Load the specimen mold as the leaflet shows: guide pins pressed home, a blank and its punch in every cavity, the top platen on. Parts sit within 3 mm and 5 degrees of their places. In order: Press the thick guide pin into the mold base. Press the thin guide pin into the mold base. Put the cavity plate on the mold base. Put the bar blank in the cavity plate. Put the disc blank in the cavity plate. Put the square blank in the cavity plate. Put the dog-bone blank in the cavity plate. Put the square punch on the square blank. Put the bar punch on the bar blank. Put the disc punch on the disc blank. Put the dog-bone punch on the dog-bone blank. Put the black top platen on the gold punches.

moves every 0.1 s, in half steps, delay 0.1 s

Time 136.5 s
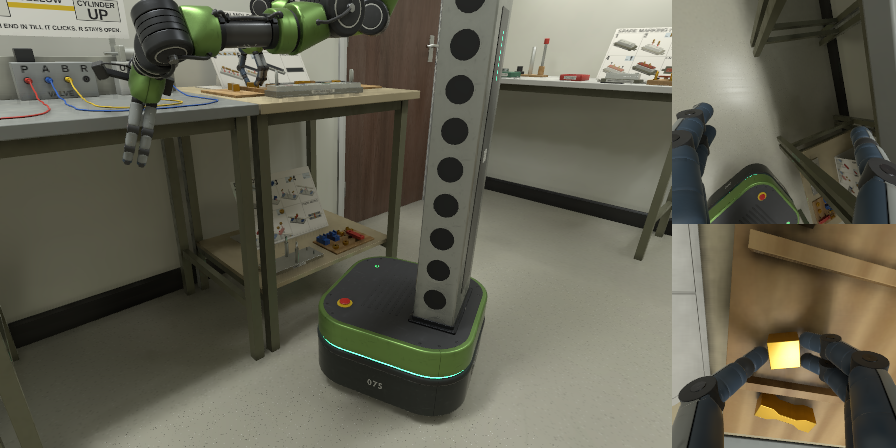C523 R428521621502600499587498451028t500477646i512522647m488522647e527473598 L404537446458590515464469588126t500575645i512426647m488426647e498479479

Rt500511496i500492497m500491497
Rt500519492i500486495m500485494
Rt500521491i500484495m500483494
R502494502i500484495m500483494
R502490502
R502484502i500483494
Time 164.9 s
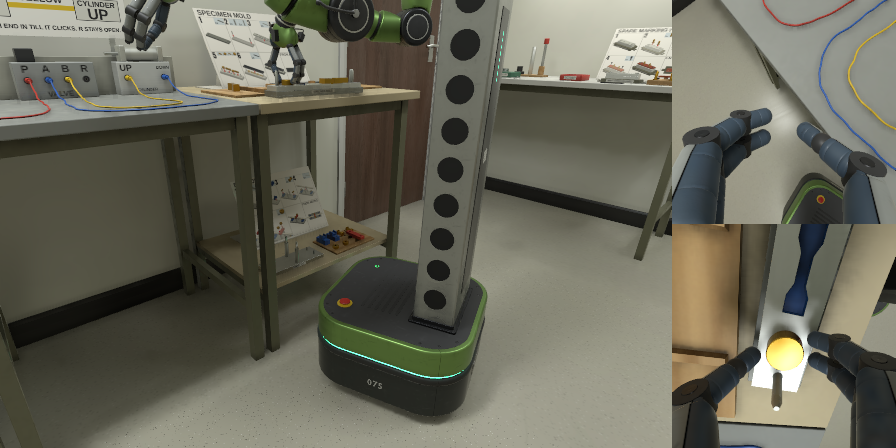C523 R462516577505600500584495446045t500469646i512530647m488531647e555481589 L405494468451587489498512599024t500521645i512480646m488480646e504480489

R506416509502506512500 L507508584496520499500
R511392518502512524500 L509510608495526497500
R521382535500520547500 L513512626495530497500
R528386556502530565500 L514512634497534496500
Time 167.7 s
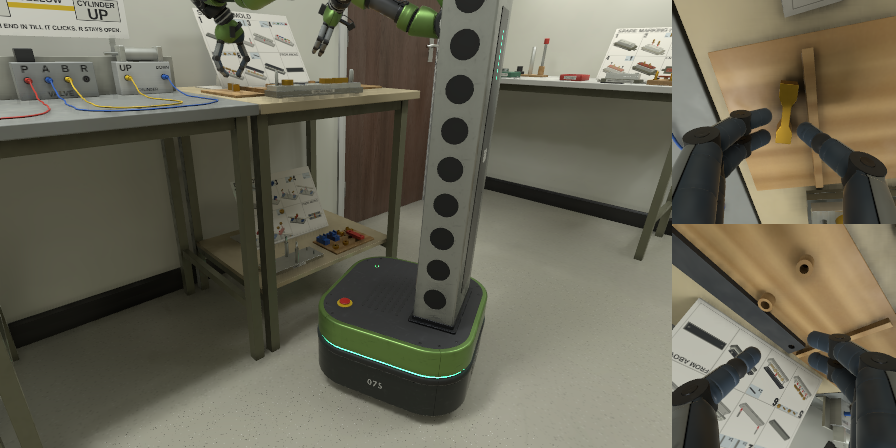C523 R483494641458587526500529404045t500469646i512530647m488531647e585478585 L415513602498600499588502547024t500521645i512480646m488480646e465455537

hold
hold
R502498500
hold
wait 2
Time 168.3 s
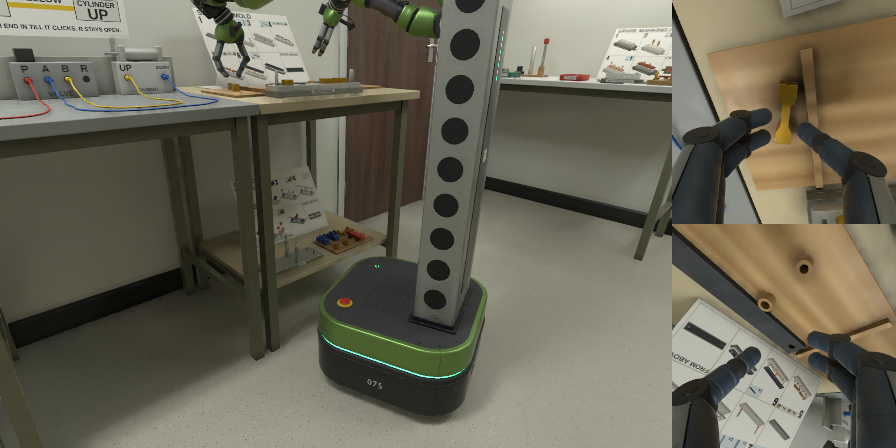C523 R483494641458587526500529404045t500469646i512530647m488531647e585478585 L415514602498600499589502546024t500521645i512480646m488480646e465455537

L501510496
L503520495
L503530495
L502532498
L502530498
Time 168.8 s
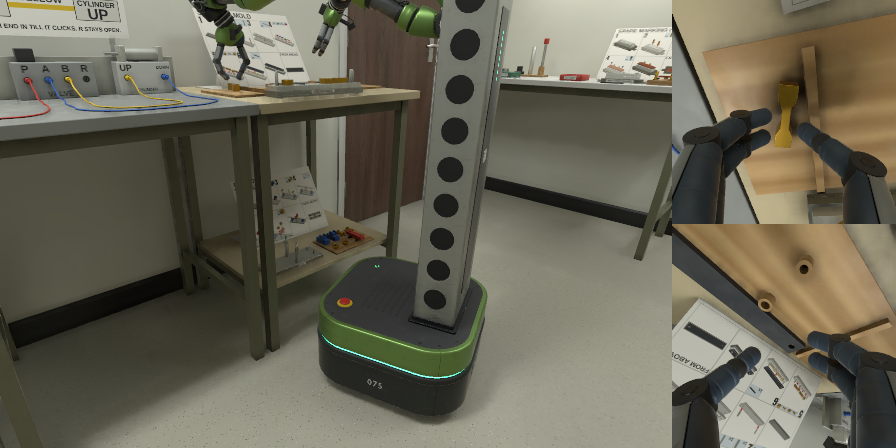C523 R483494641458587526500529404045t500469646i512530647m488531647e585478585 L415516602498600499589502546024t500521645i512480646m488480646e465455537

L502524498502500500500
L502516498
hold
hold
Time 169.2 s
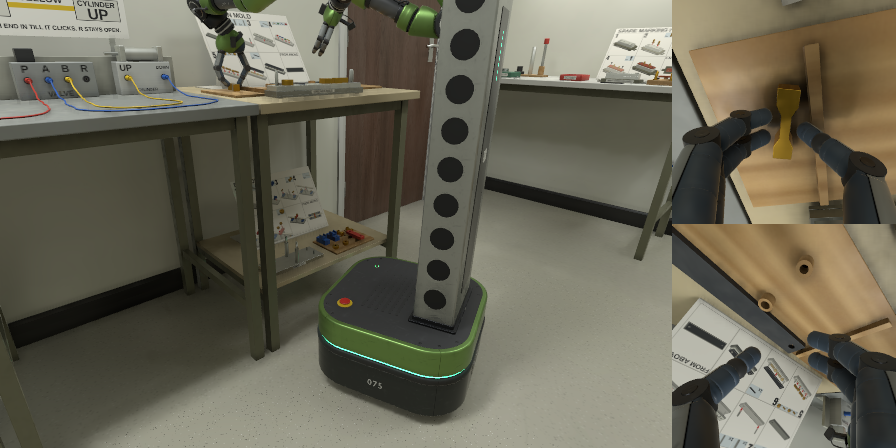C523 R483494641458587526500529404045t500469646i512530647m488531647e585478585 L415521601499600499589502546024t500521645i512480646m488480646e465454537

hold
Lt500496500i500504500m500504500
hold
Lt500495500i500504500m500504500
Lt500495500i500504500m500504500
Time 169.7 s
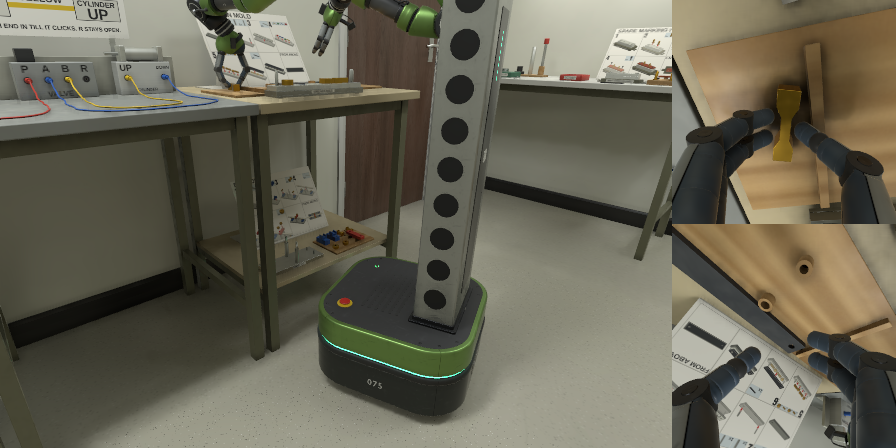C523 R483494641458587526500529404045t500469646i512530647m488531647e585478585 L415521602499600499589502546017t500517645i512483646m488483646e465454537

Lt500495500i500504500m500504500
Lt500495500i500504500m500504500
Lt500498500i500504500m500504500
Lt500501500i500504500m500504500
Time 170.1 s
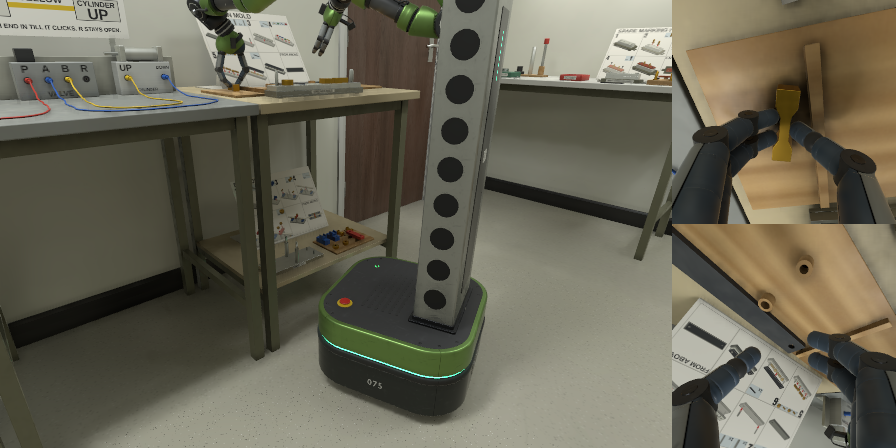C523 R483494641458587526500529404045t500469646i512530647m488531647e585478585 L415521602499600499589502546009t500513646i512488647m488487647e465454537

Li500505500m500499500
Lt500495498i500502499m500503499
Lt500486495i500507497m500508497
Lt500480491i500512494m500514494
L502496498t500485493i500510495m500511495
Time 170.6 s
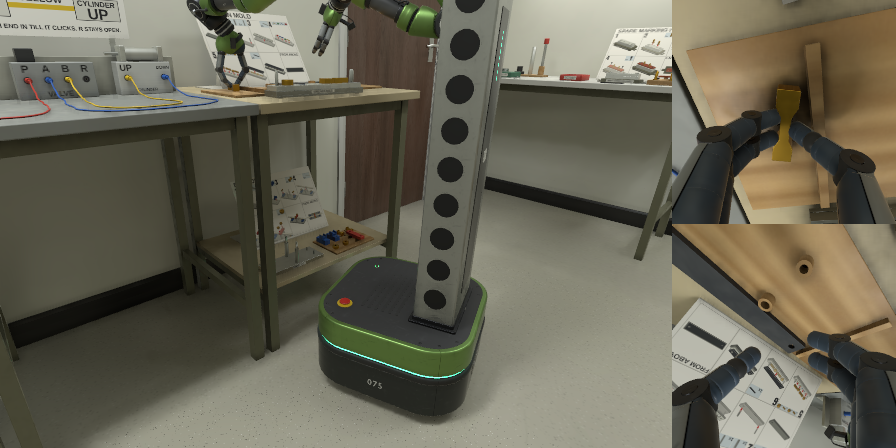C523 R483494641458587526500529404045t500469646i512530647m488531647e585478585 L415521602499600499589502546005t500511645i512489646m488488646e465454537

L502492498i500511495m500512495
L502486498t500486494
L502480498i500512495
L502474498i500513495m500513495
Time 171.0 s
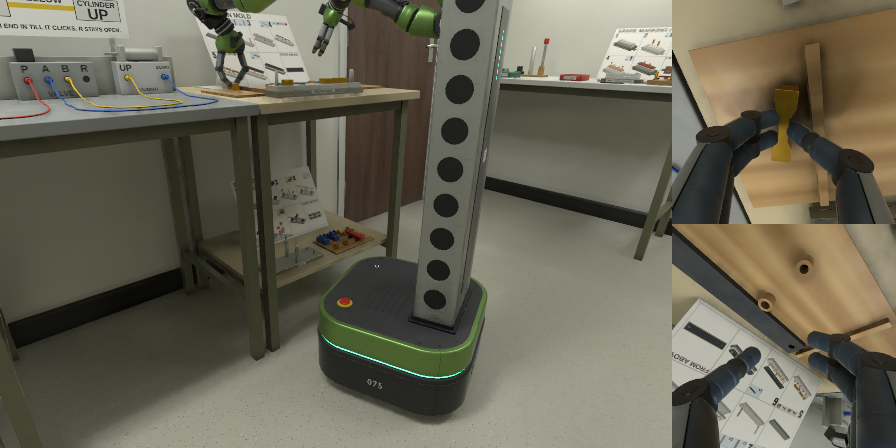C523 R483494641458587526500529404045t500469646i512530647m488531647e585478585 L415520601499600499589502546005t500511645i512489646m488488646e465455537

L502470498t500485493
L502468500t500484492i500514494m500514494
Lt500482491i500515493m500515493
L502486500t500481491i500516493m500516493
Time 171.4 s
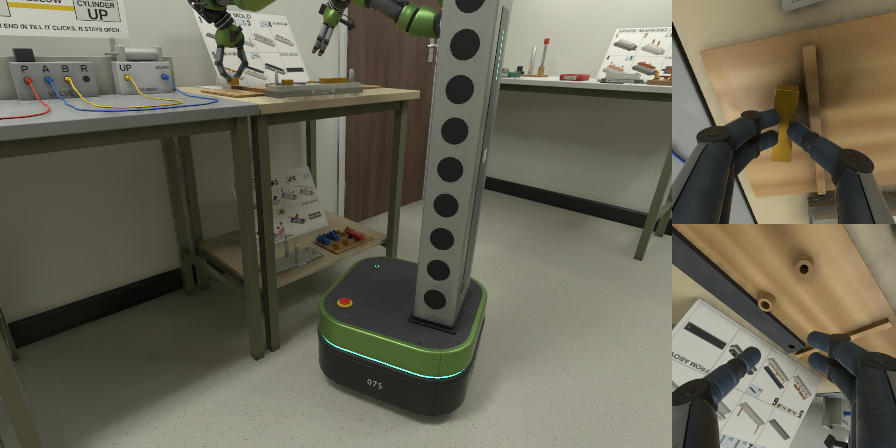C523 R483494641458587526500529404045t500469646i512530647m488531647e585478585 L415516602498600500589502546005t500511645i512489646m488489646e465455536

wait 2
L502496498
hold
L502484498
L501464496
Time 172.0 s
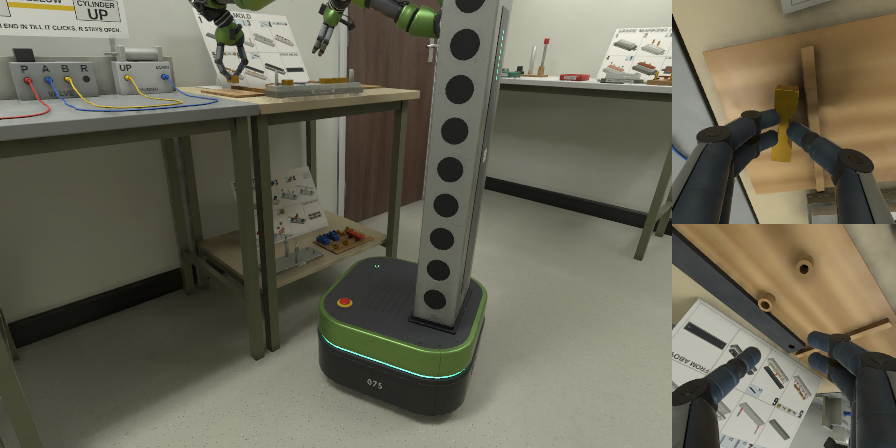C523 R483494641458587526500529404045t500469646i512530647m488531647e585478585 L415515602499600499589502546004t500511645i512489646m488489646e465455536

L501436492505490505500
L501410484512468512500
L501398471522446518500
L502402457530428521500
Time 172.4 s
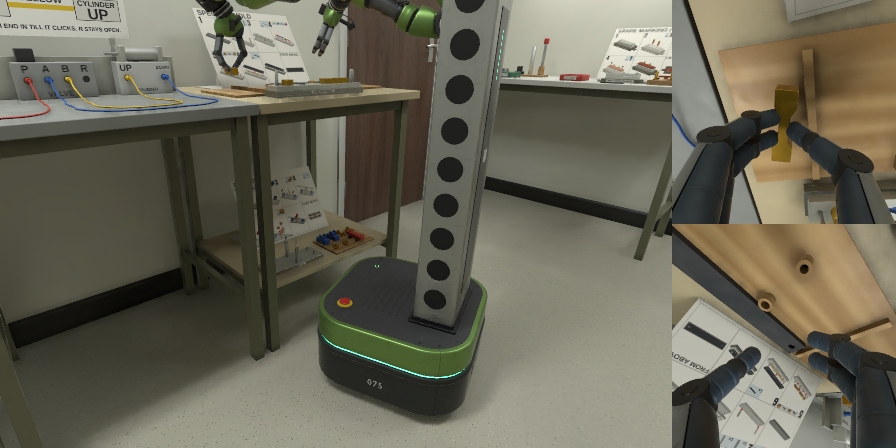C523 R483494641458587526500529404045t500469646i512530647m488531647e585478585 L415505600494600503584503555004t500511645i512489646m488489646e469461531

L503420440538420521500
L501444427544418520500
L499466415548418518500
L497482405551420513500
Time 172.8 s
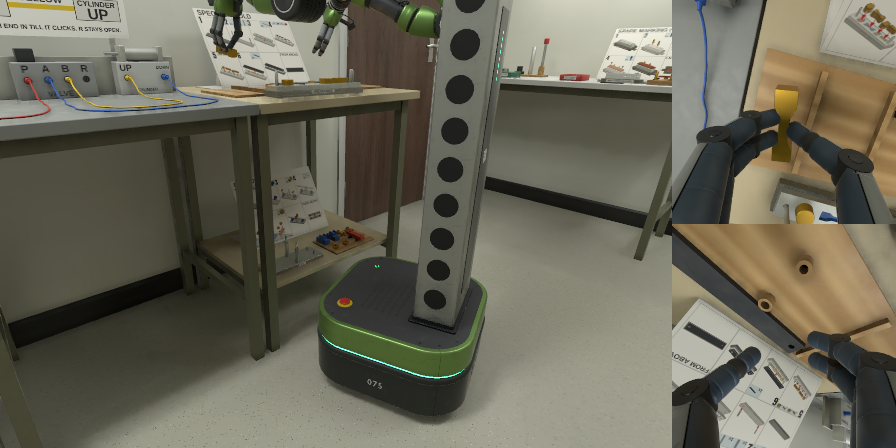C523 R483494641458587526500529404045t500469646i512530647m488531647e585478585 L414493591478596518551496586004t500511645i512489646m488489646e484473515

L498496409547432510500
L498508423538448507500
L498514445523466506500
L501512469513482504500
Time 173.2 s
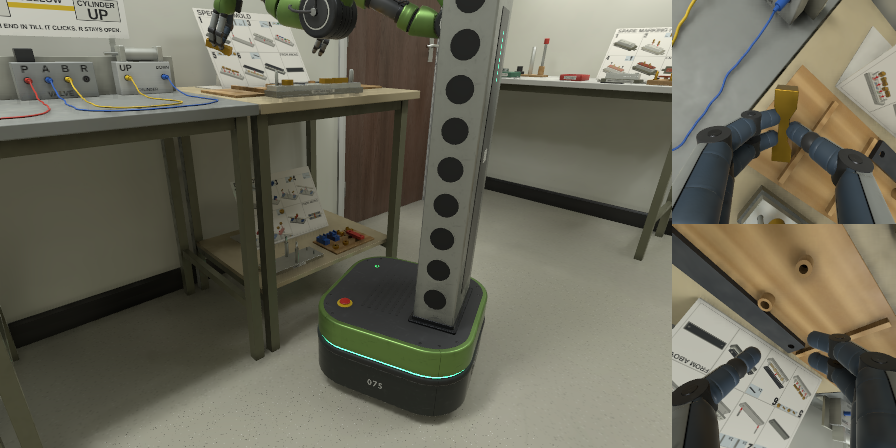C523 R483494641458587526500529404045t500469646i512530647m488531647e585478585 L413492578464588530518475595004t500510645i512489646m488489646e500480501

Lt500482491i500517492m500517492
L501500496
hold
hold
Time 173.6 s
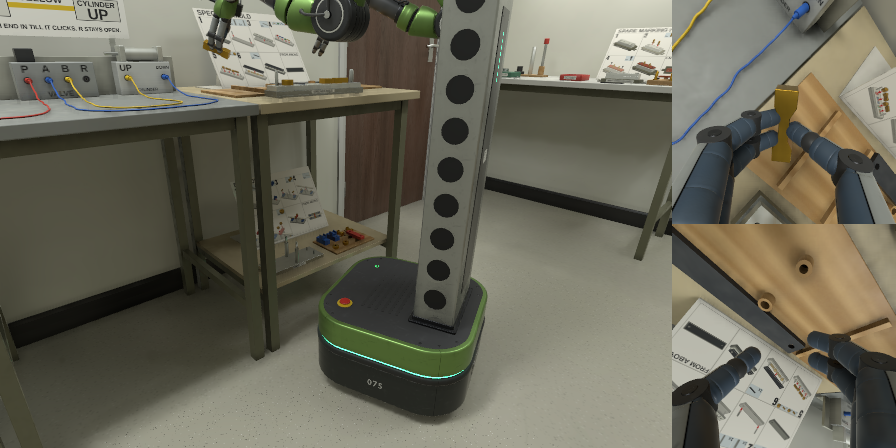C523 R483494641458587526500529404045t500469646i512530647m488531647e585478585 L413494575461587531513471595004t500511645i512489646m488489646e502480500

hold
B497495502
B493487504
B487478507
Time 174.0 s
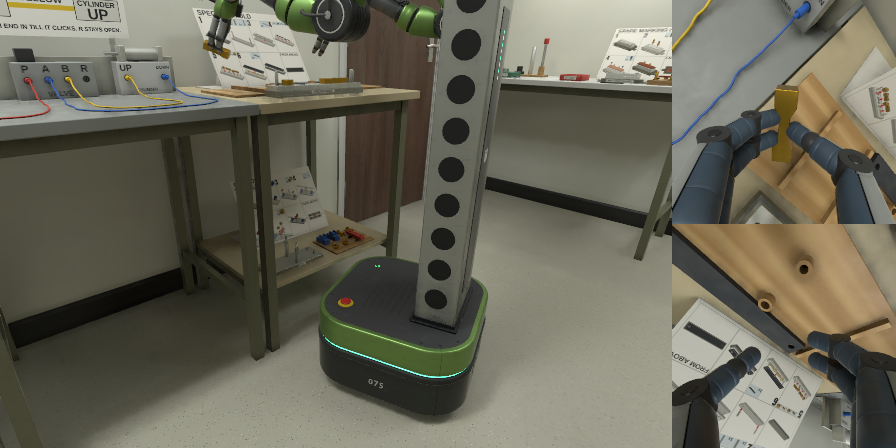C523 R484494641458587526501529404045t500469646i512530647m488531647e587478587 L414494575461587531512471595004t500511645i512489646m488489646e505480501

B482470509
B478462512
B475455514
B472450516
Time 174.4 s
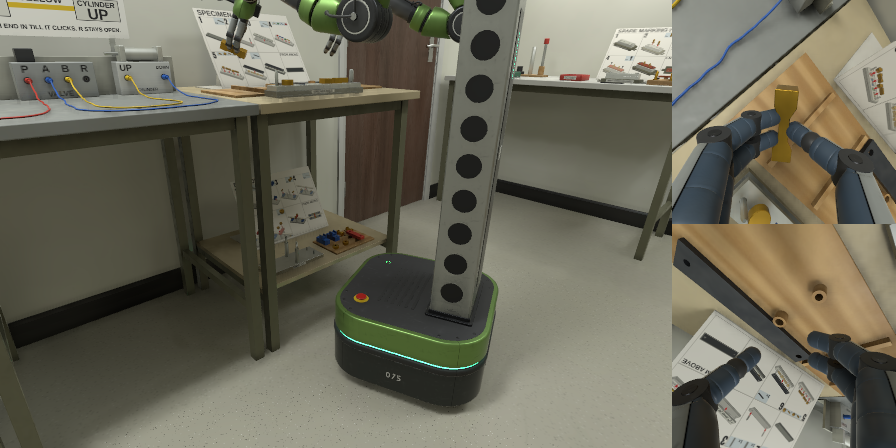C523 R495494648457587525503529404045t500469646i512530647m488531647e597478594 L427494580460587530510471595004t500511645i512489646m488489646e516480507

B469446517
B468444518
B468442518
B468443518
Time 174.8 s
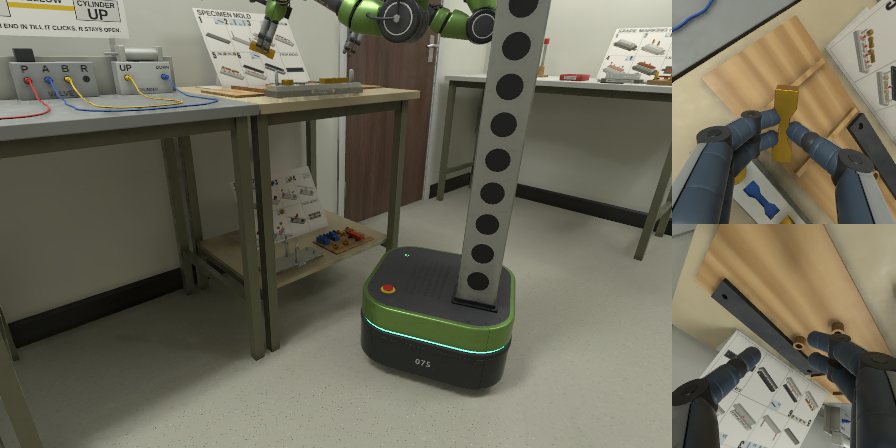C523 R511494660456587522508529405045t500469646i512530647m488531647e615478612 L447494589459587528505471596004t500511645i512489646m488489646e540480520

B468445517
B470448516
Lt500483492 B474453515
B477459513
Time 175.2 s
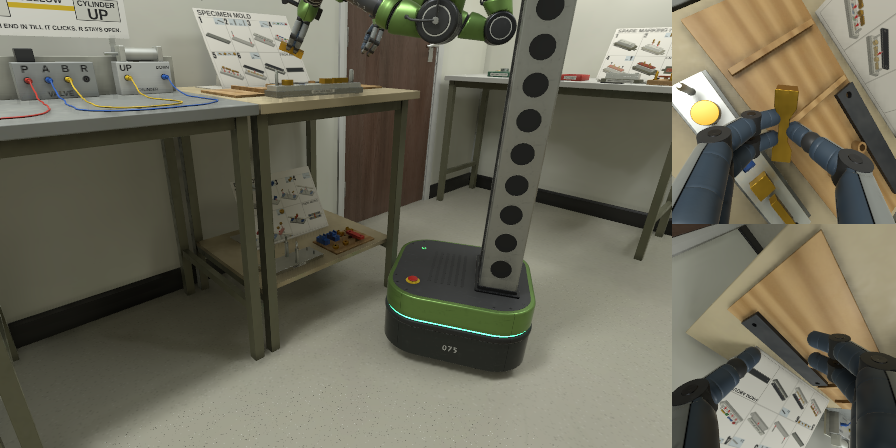C523 R530494675454587519514528405045t500469646i512530647m488531647e638478635 L470494600457587525499472596004t500511645i512489646m488489646e568480538

B480466511
B485474509
B490483506
B495492502
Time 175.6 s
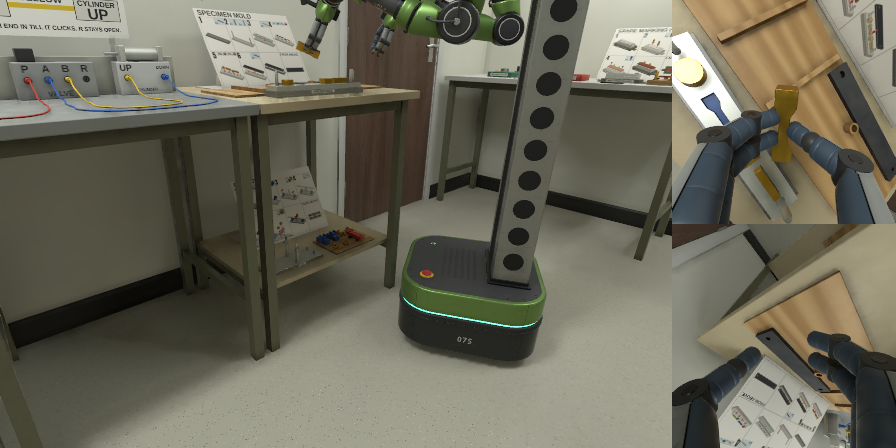C523 R537494682454587518516528406045t500469646i512530647m488531647e647478644 L480493605456587524497472596004t500511645i512489646m488489646e580480546

hold
hold
hold
hold
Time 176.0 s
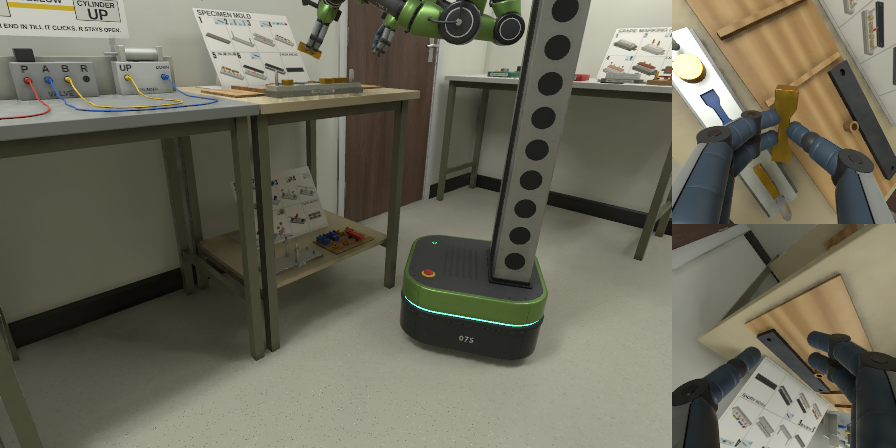C523 R537494681454587518517529406045t500469646i512530647m488531647e647478645 L479494605457587524496471596004t500511645i512489646m488489646e580480546

hold
hold
hold
hold
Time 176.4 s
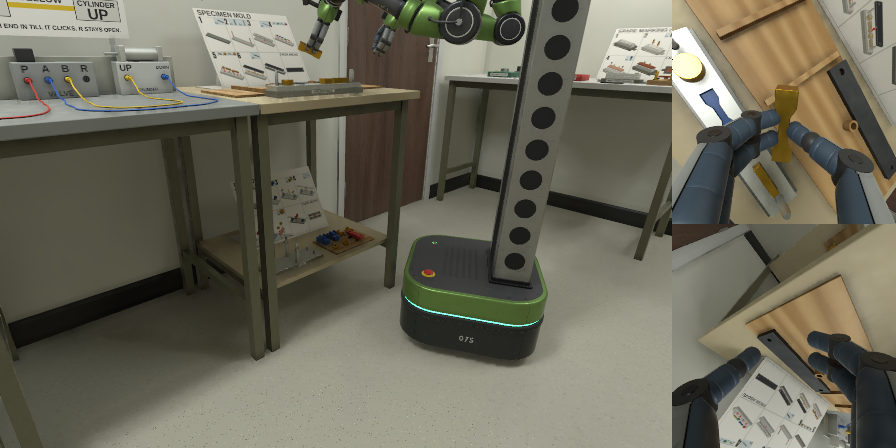C523 R538494682454587518516529406045t500469646i512530647m488531647e647478645 L480494605456587524497472596004t500511645i512489646m488489646e580480546

hold
hold
hold
L502482489499496496500
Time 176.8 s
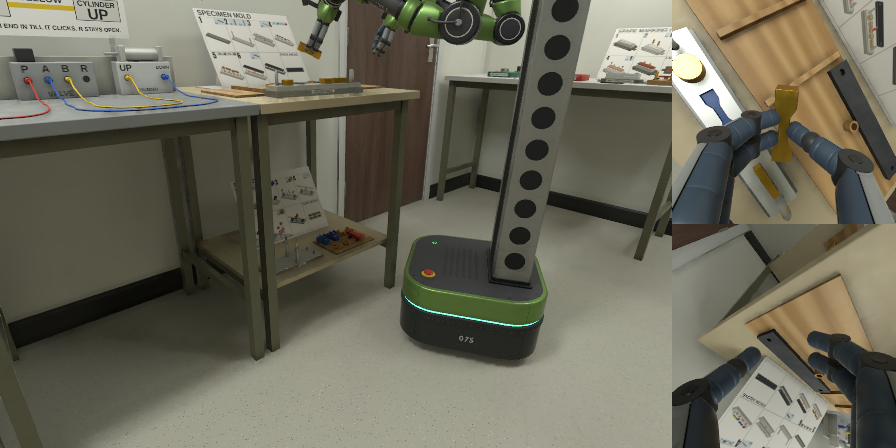C523 R537494682454587518517529406045t500469646i512530647m488531647e647478645 L479494605457587524497471596004t500511645i512489646m488489646e580480546

L501468482498492490500i500518491
L498466488498480476500
L497476494495466462500
L494492479489452449500
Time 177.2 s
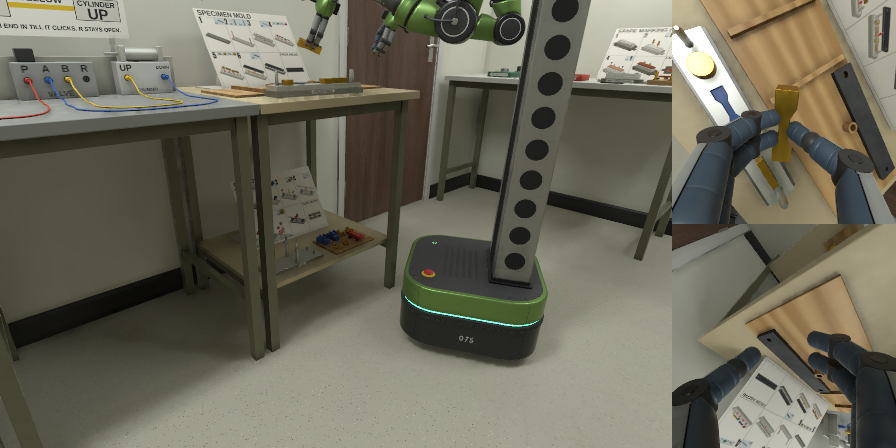C523 R537494682454587518516529406045t500469646i512530647m488531647e647478645 L479490603462590521488473596004t500511645i512489646m488489646e578480547

L491510451484444444500
L487540431480440445500
L488566425479442449500
L491588441480454459500
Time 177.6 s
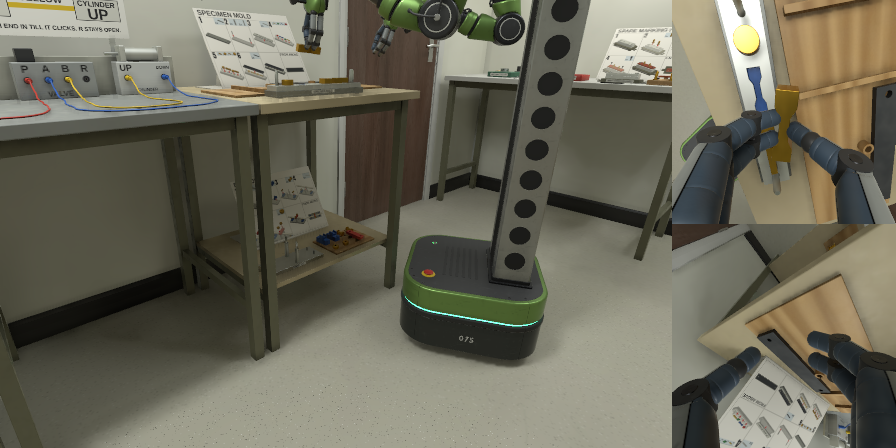C523 R537494682454587518517529406045t500469646i512530647m488531647e647478645 L478494595488599504453490588004t500511645i512489646m488489646e568477551

L494596458485468472500
L498588478489482486500
L502568489
L504540497
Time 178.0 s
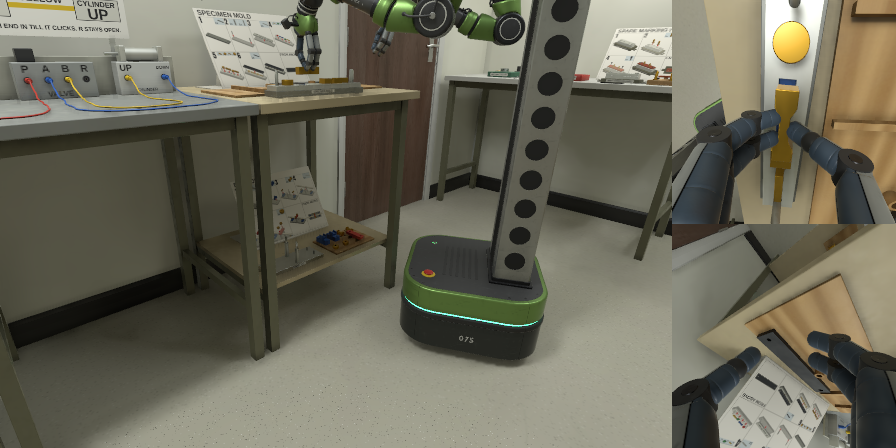C523 R537494682454587518517529406045t500469646i512530647m488531647e647478645 L477511588505600495437507578004t500511645i512489646m488489646e565476551

hold
hold
hold
hold
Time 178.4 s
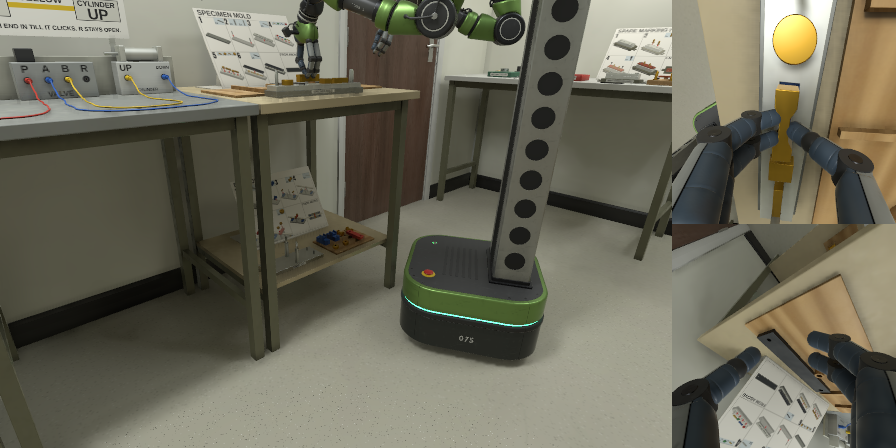C523 R537494682454587518517529406045t500469646i512530647m488531647e647478645 L477513588505600495437507578004t500511645i512489646m488489646e566476551

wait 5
L500500500502500500500
L500504500504500499500
L500506500
L502506500
L502508500
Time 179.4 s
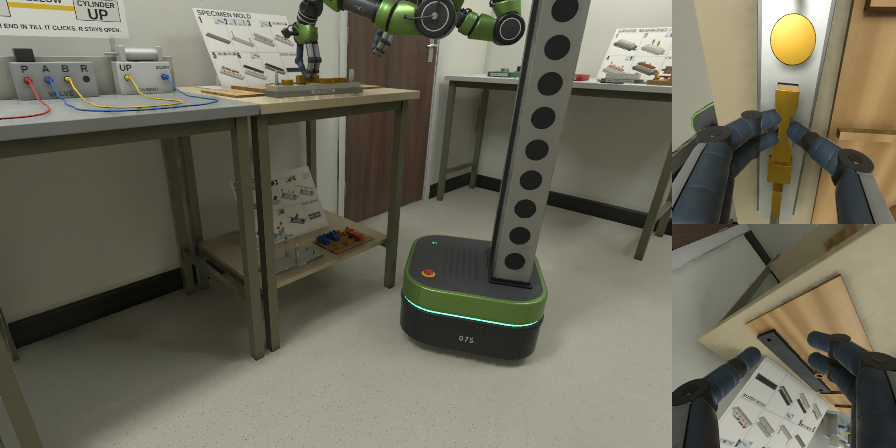C523 R537494682454587518517529406045t500469646i512530647m488531647e647478645 L477514588505600496437506578004t500511645i512489646m488489646e566476551

L502508500
L502506500
L502506500t500484493
hold
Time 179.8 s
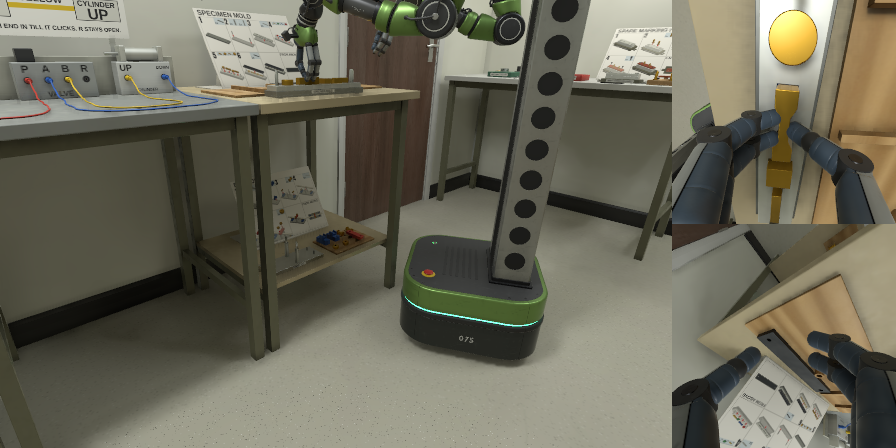C523 R537494682454587518517529406045t500469646i512530647m488531647e647478645 L477516589505600497437506578004t500511645i512489646m488489646e566477551

hold
hold
hold
L502498500t500491496i500509496m500509496
Lt500499500i500501500m500501500
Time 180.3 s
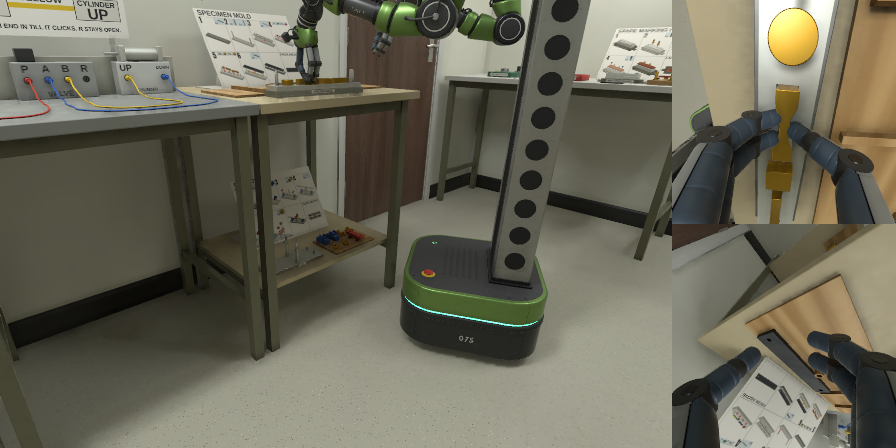C523 R537494682454587518517529406045t500469646i512530647m488531647e647478645 L477516589505600497437506578004t500511645i512490646m488489646e566477551

Lt500502500i500498500m500498500
Lt500503500i500497500m500497500
Lt500504500i500496500m500497500
Lt500507500i500493500m500493500
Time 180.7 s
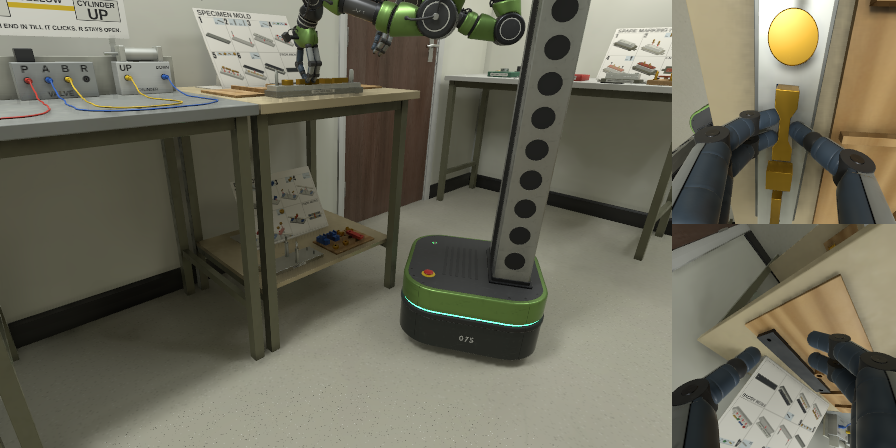C523 R537494682454587518517529406045t500469646i512530647m488531647e647478645 L477516589505600497437506578010t500514645i512487646m488486646e566477551

hold
hold
Lt500502500m500498500
hold
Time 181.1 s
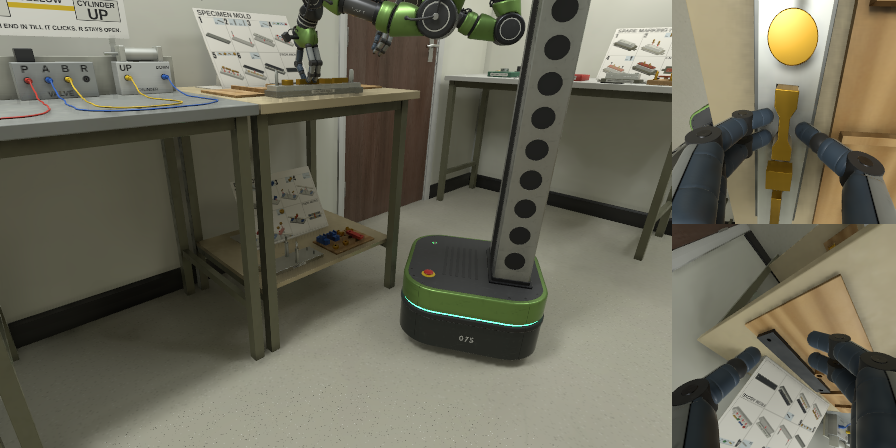C523 R537494682454587518516529406045t500469646i512530647m488531647e647478645 L477516589505600497437506578023t500520645i512481646m488480647e566477551

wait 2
R494480499500498498500t500492500i500508500m500508500 L502474500
R481462497t500488500i500512500m500511500 L502448498500500502500
R448454491501492494500 L500412490504502513500
R416460487504488491500 L498388480509502529500
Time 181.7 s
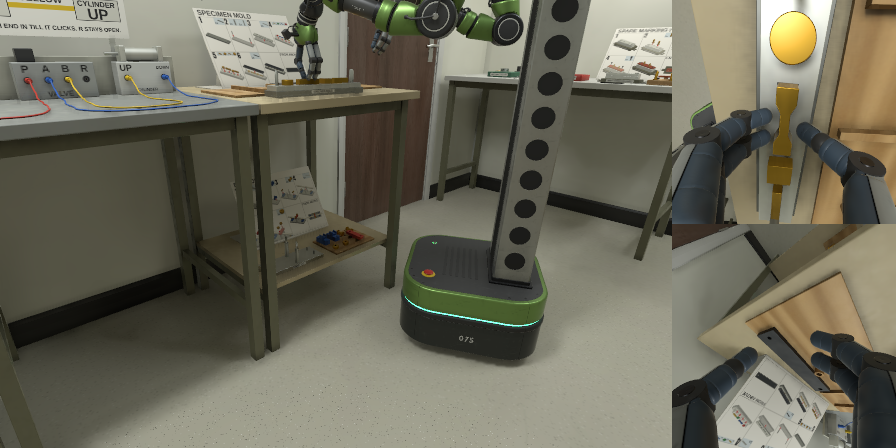C523 R536492682454587518517528406055t500463646i512536647m488536647e645479645 L477513589504600497437505578023t500521645i512480646m488480647e566476551

R389474484507482493500 L494380458511504549500
R376486480508478499500i500501500 L488384435511506563500
R370494479509476503500m500501500 L481408406504506556500
R370496479509474504500 L473434383497506541500
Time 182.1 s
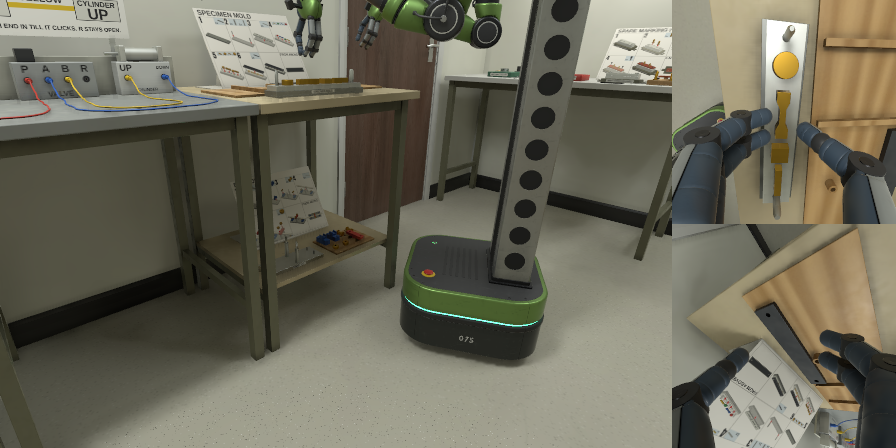C523 R520487679456588517526530408067t500457646i512542647m488541647e627481647 L475495583482598502440487579023t500521645i512480646m488480647e572478547

R368498479508472501500 L464464368492506526500
R367502482507470493500 L459486363491506518500
R367516482502470477500 L459506365494506521500
R373534484497472462500 L465520374496504525500
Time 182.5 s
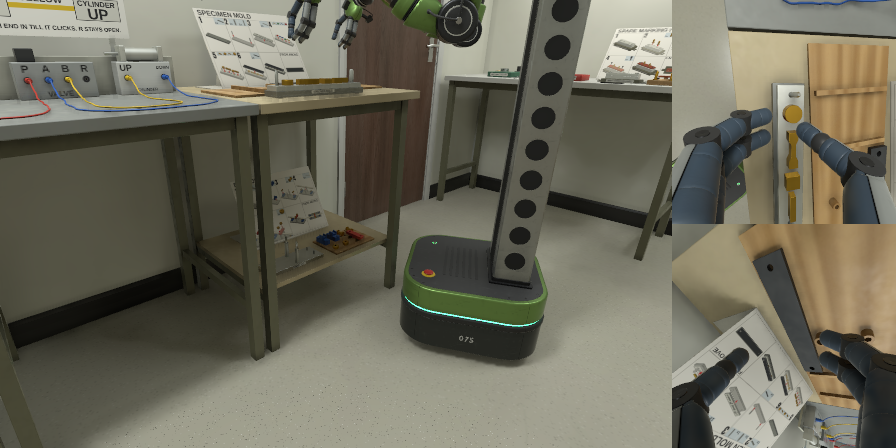C523 R498487676454588514540534415068t500457646i512542647m488542647e609480648 L469486563463593502447477581023t500521645i512480646m488480647e575479543

R390562487490474445500 L476536403498502523500
R413586489488476435500 L487544437499500516500
R440604495487482441500 L494536469
R463612497489486453500 L500520488499500504500
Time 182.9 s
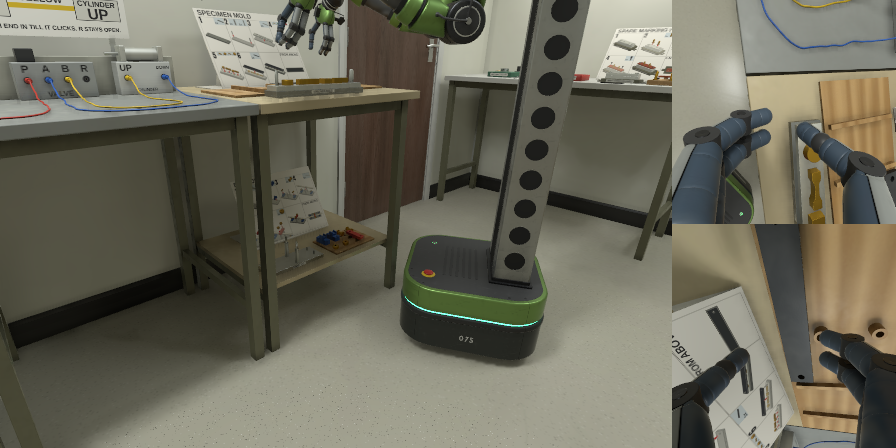C523 R478498673483599504562514423068t500457646i512542647m488542647e579469651 L464492545452588501451472583023t500521645i512480646m488480647e580480540

R484600499493492473500
R496580499496496487500
R502548500
hold
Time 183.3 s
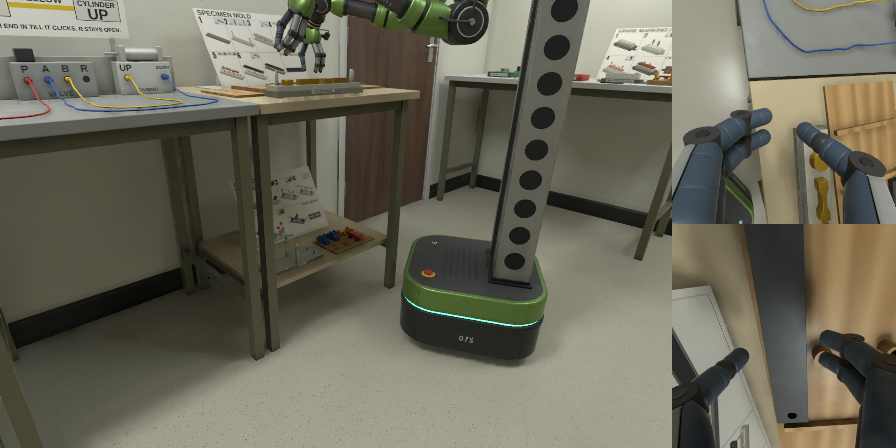C523 R474513673500600500567500425068t500457646i512542647m488542647e573465652 L463494544451587501452472583023t500521645i512480646m488480647e580480540

hold
hold
hold
R502500502
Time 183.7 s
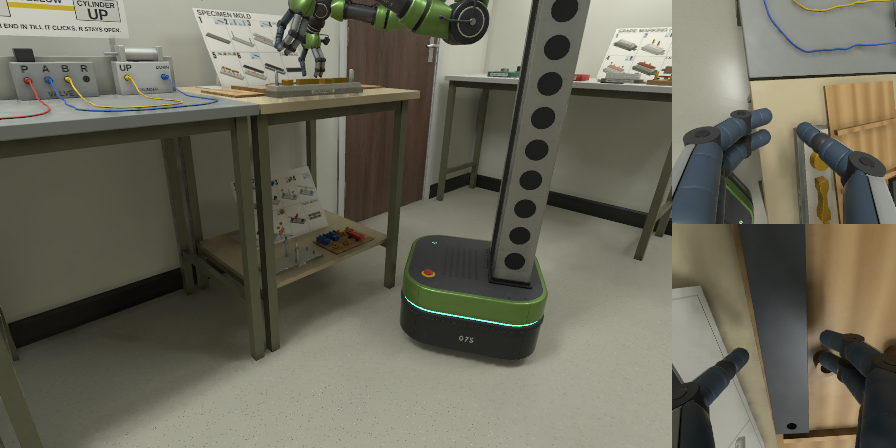C523 R474516672500600500567500425068t500457646i512542647m488542647e573465652 L463494544451587501452472583023t500521645i512480646m488480647e580480540

R502504502
R502514502
R502524502
R502530502
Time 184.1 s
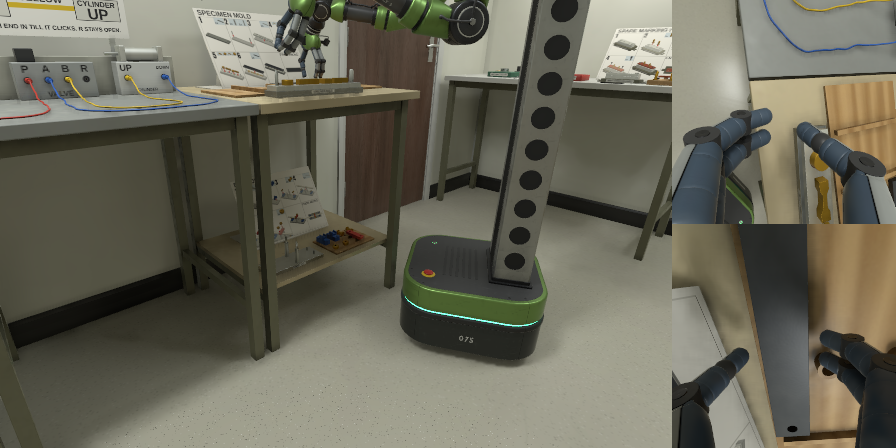C523 R474518673500600500567500425068t500457646i512542647m488542647e573465652 L463494544451587501452472583023t500521645i512480646m488480647e580480540

R502530502
R502528502
R502520502
hold
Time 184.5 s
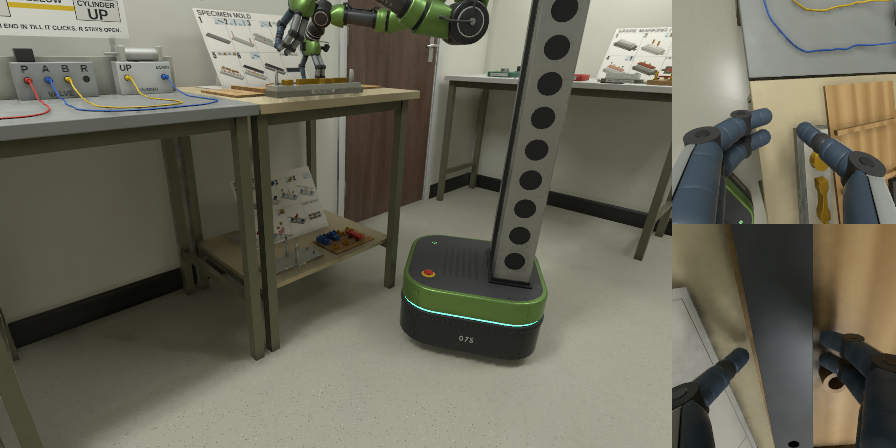C523 R474523673500600500567500425068t500457646i512542647m488542647e573465652 L463494544451587501452472583023t500521645i512480646m488480647e580480540

hold
hold
Rt500504500i500496500m500496500
Rt500505500i500495500m500495500
Rt500505500
